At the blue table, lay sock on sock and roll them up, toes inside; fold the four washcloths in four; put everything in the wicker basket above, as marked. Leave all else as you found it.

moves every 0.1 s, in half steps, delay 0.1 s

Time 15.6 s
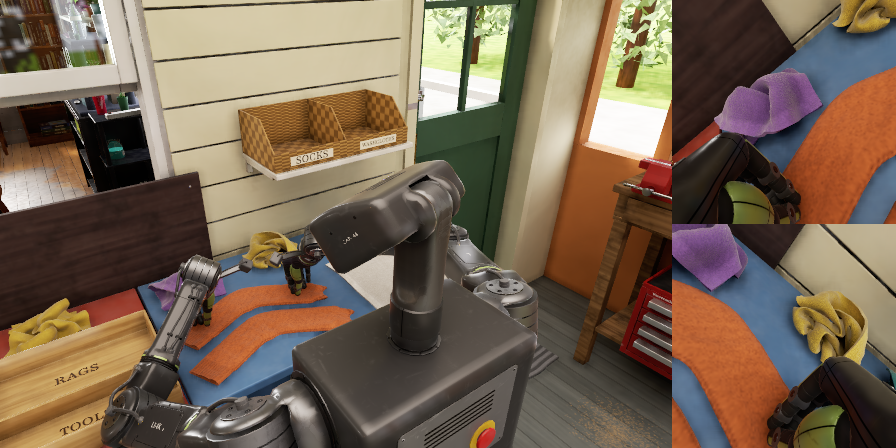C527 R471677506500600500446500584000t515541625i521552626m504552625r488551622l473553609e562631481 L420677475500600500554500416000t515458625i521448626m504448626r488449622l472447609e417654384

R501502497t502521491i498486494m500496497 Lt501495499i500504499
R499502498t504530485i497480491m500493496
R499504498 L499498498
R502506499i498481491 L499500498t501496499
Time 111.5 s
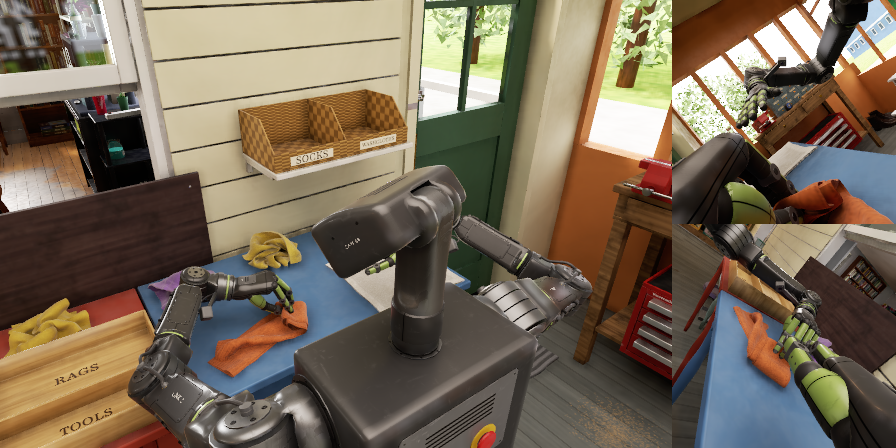C527 R526659487469595496406469485030t555604574i527643596m504653602r482645598l460623586e620645456 L470670475561579510422562488000t517463625i522447626m504449627r488453622l472451609e424648397

R518498503 L530498502500504500500
R515498502 L527498502502504499500
R512498500 L520498502502504499500
R506498498 L513498501
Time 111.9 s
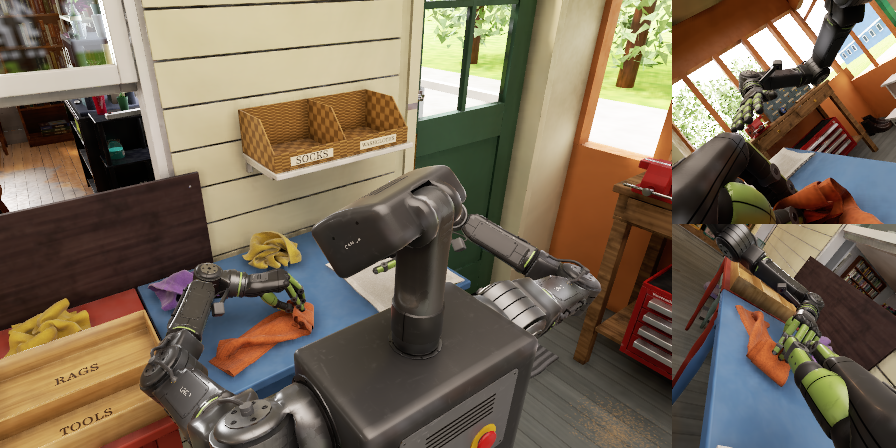C527 R530659488469595496406469485030t555604574i527643596m504653602r482645598l460623586e623643454 L477670477561579507422562491000t517463625i522447626m504449627r488453622l472451609e428648401

hold
hold
R501498497
hold
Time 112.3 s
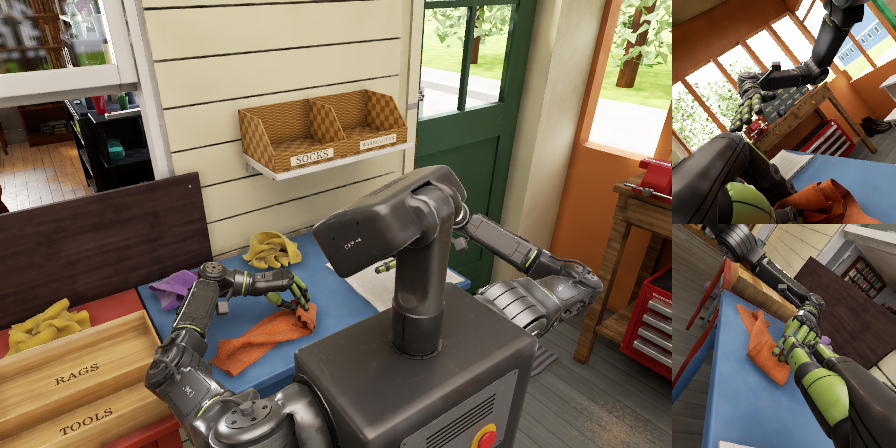C527 R531659488469595496406469485030t555604574i527643596m504653602r482645598l460623586e623643454 L478670477562579507422562492000t517463625i522447626m504449627r488453622l472451609e429648401

hold
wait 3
L498502497500502500500t502468485i497520491m500509494r500499500l500499500
L496504498t500482492i498509496m500501496r499493501l500494500
L496504498t499500498i499495499m500490500r500488501l499487501
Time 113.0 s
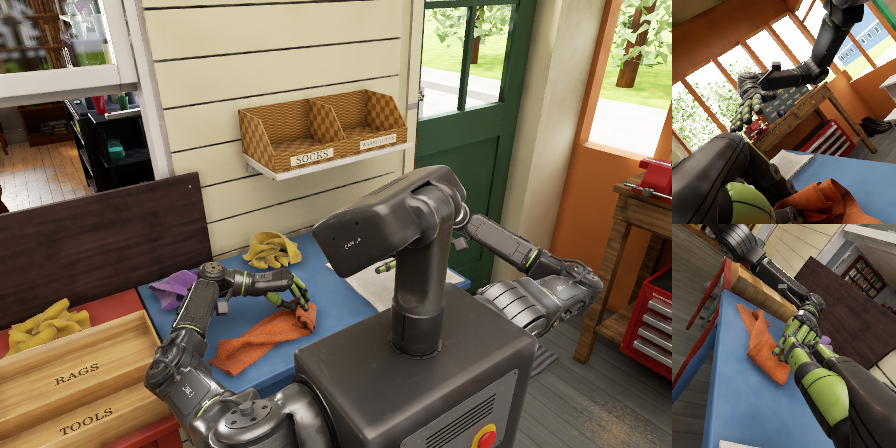C527 R531659488470595496406469485030t555604574i527643596m504653602r482645598l460623586e624643453 L478671477562578507422562492000t517463625i522446627m503449626r488452622l472450609e429648402

L495504496t499508500i499491499m501489500r500486500l499485501
L497504495498500501500t499510501i500489499m501489500r501490500l500491500
L498500497t499509501i500492499m501494500r500493499l501494499
Lt500503500i500498500m500498500
